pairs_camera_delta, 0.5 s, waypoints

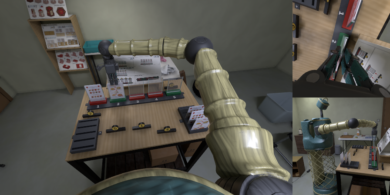R -223 -109 844, 0 72 69, -17 -68 71, 14. Base. Head -19 44. Camera 672, 0 -72 -69

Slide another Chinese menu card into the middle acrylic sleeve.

position x=+2 y=-13 z=-13 grip=-1
